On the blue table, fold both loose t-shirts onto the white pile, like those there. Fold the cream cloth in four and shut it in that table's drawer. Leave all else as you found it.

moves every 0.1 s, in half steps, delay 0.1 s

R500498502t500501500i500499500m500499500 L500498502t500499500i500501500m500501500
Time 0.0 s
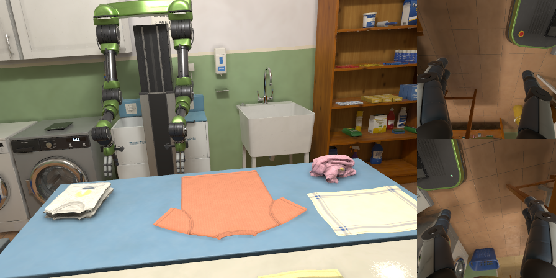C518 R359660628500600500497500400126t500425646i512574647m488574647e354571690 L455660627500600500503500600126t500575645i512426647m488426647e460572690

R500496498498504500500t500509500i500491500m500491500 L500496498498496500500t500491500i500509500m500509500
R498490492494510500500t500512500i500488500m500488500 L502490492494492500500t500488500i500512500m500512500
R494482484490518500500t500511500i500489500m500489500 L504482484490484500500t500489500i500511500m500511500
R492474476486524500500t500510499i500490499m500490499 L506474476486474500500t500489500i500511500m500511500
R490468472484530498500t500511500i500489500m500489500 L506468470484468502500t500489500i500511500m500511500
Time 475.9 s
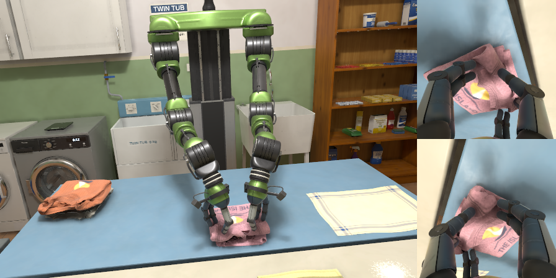C518 R500641453499599510438492578038t500472646i512527646m488527647e467577545 L531641456499600510452508413038t500528646i512473647m488473647e551576552

Rt500501500i500499500 Lt500499500m500501500
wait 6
R500498498494502499500 L500498498494498499500
R501498492486504499500 L501500492488496499500
R504500482478506498500 L502502482478494498500
R505498474470508497500 L503500474470492497500
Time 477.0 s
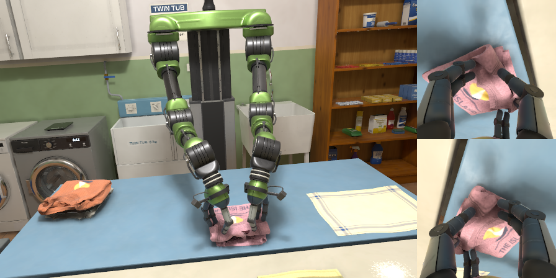C518 R500641452500600506439495579038t500472646i512527646m488527647e467579547 L531641455499600506453505412038t500528646i512473647m488473647e551578553

R503500470468508497500 L503500470468492497500
R503498466470508497500 L503500466470492497500
R503498466472508497500 L504498464472492499500
R504498464474506497500 L504498464474492499500
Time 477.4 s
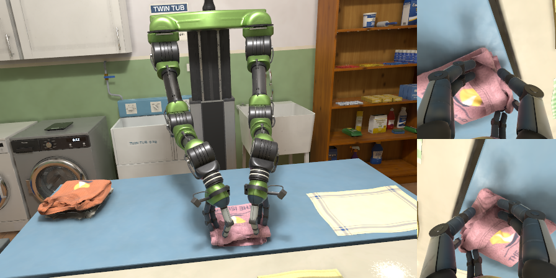C518 R501641447501599490442509581038t500472646i512527646m488527647e466582550 L532641449501599490457491410038t500528646i512473647m488473647e551581557

R504498464476506498500 L504498464476494500500
R502498464476506498500 L504496464478494498500
R502496464478504498500 L504496464478496498500
R502498464480502498500 L504498464480498498500
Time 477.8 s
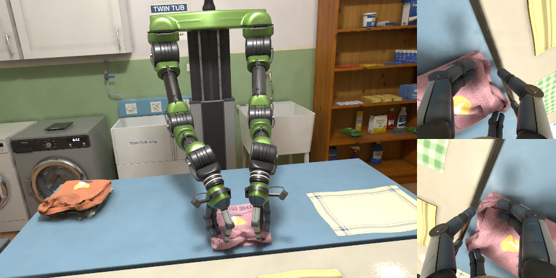C518 R501641440502597477445520581038t500472646i512527646m488527647e467582551 L532641443502597477460480411038t500528646i512473647m488473647e550581557

R504496462482500498500 L504498464482500498500
R504496464482500498500 L504498464482500498500
R501492470482500498500 L503492470482500500500
R500486478482500498500 L502484478482500498500
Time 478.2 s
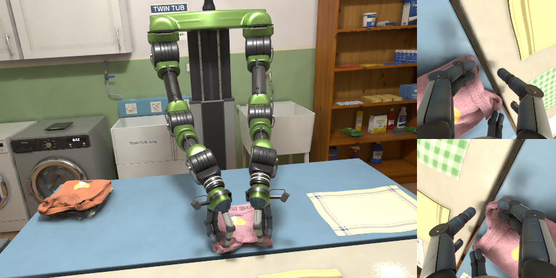C518 R502641434503595467446529579038t500472646i512527646m488527647e467580548 L533641436503595468460472413038t500528646i512473647m488473647e550579554

R501476490 L501474490
R500466500 L500466500492500499500
R499462508 L499462506
R499460510 L499460510
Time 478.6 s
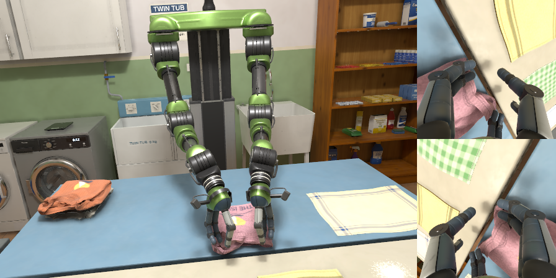C518 R502637431503592461446534577038t500472646i512527646m488527647e467581550 L533637434504592462460466415038t500528646i512473647m488473647e550580556

R499464512 L499464512
R499468510 L499470512
R499476510 L499476510
R499482510 L499482508
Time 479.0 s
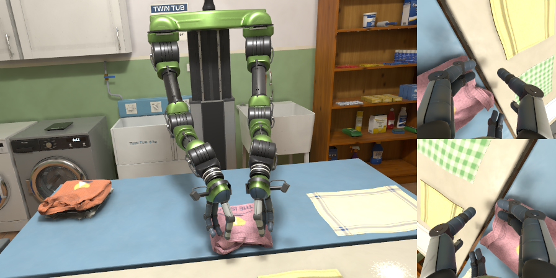C518 R502632433504592461446534577038t500472646i512527646m488527647e466583552 L533632435503592461460466415038t500528646i512473647m488473647e550582558

L499488508
hold
hold
hold
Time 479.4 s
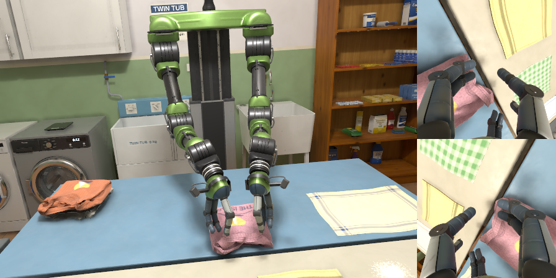C518 R502631433503592461446534577038t500472646i512527646m488527647e466584552 L533631436503592461460466415038t500528646i512473647m488473647e550583559

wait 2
R499492514t500497500i500503500m500502500 L501494514t500502500i500498500m500498500
R497488530 L501488528500502502500
R495482550502498498500t500498500m500502500 L501482550502502502500
R493480568502496496500i500501500 L499478566502504504500
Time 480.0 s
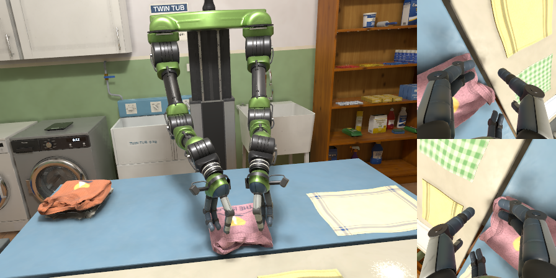C518 R501629437504592462446534577042t500469646i512529646m488529647e465586555 L533629439503592462459466415041t500530646i512471647m488471647e551586562

R492478578502496496500 L500478578504504504500m500499500
R491482584504496496500 L499482584504504504500
R491484584504496496500 L501486585504504504500
R491488584505496494500 L501490585503504506500
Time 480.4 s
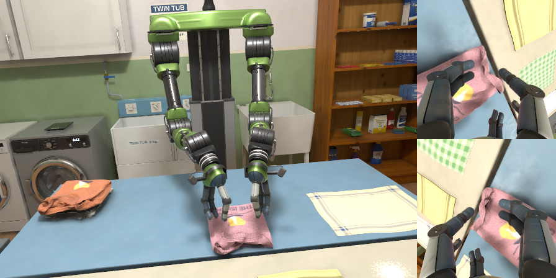C518 R500626449507593463445534576043t500469646i512530646m488529647e463593566 L533626452500593463458466416042t500530646i512471647m488471647e552593573

R489492583505496494500 L501492585503506506500
R489496585505496494500 L501494587503506506500
R489498585505496494500 L501496587503504506500
R489502583505496494500 L503500587505502507500
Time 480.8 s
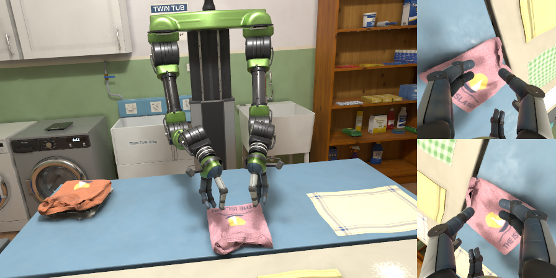C518 R499626462510593465444534576043t500469646i512530646m488529647e459599576 L533626465495593464457466416042t500530646i512471647m488471647e554599584

R490506581505498494500 L503506587505500507500
R490512581507500495500 L503512587505500507500
R490518579505500492500 L503520585503500506500
R490524579505500492500 L504524583503500508500
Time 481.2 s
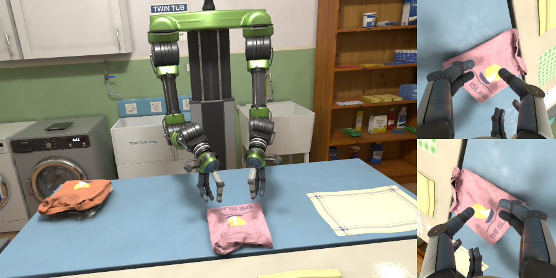C518 R497627475514594468445534576043t500469646i512530646m488529647e456603587 L534627479492594466458466416042t500530646i512471647m488471647e556603596

R488530577505500492500 L504528581503500508500
R488532573505500492500 L502530577503500508500
R492530563505500494500 L503530569503500506500
R493528554 L502528557
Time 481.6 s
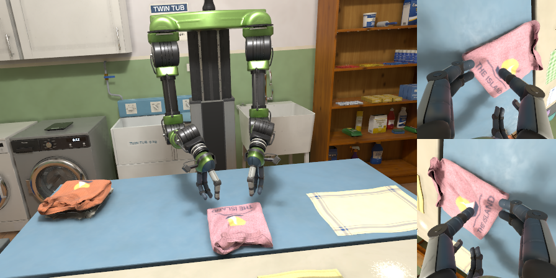C518 R495632487518594470446535577043t500469646i512530646m488529647e453605598 L534632491488594468460466415042t500530646i512471647m488471647e558606608

R496522540502500496500 L503522545502500504500
R497518532 L503516532
L502510520
hold
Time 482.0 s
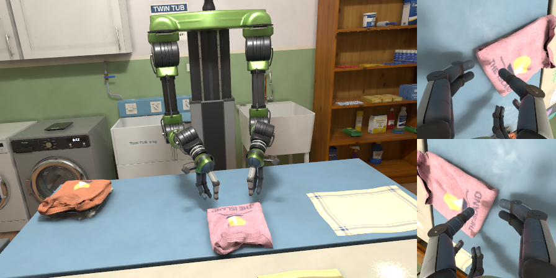C518 R495635492519594471447535577043t500469646i512530646m488529647e451606604 L534635497486594469461466415042t500530646i512471647m488471647e558606614

hold
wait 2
R500500502 L500502502
R500506500 L498506500
R500510498 L498510500
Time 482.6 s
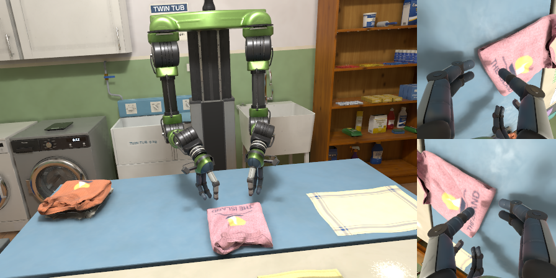C518 R495636493519594471447535577043t500469646i512530646m488529647e451606604 L534636497486594469461466415042t500530646i512471647m488471647e559606614

R502512496 L496512498
R502512496 L496512498
R502514498502498500500 L498512496
R502514498 L498512498
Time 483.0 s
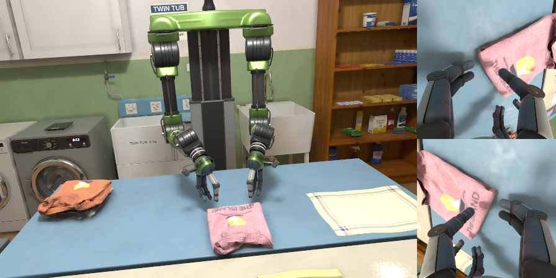C518 R495638492519594471447535577043t500469646i512530646m488529647e452606603 L534638497486594469460466415042t500530646i512471647m488471647e558606614

R502514498 L498514498
R502512498 L498514498
R500514498 L498514498
R500514498 L498514498500502502500
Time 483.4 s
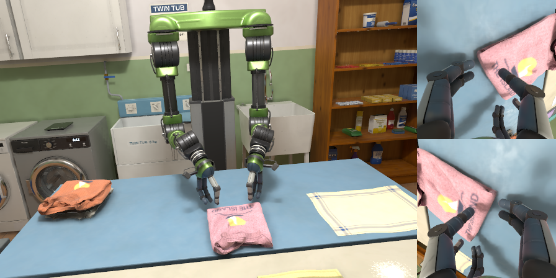C518 R495640491519594472446534577043t500469646i512530646m488529647e452606603 L534640496486594469460466415042t500530646i512471647m488471647e558606613

R500514498 L498514498
R502514498 L498514498
R502514498 L498512498500500500500
R502514498 L500514498
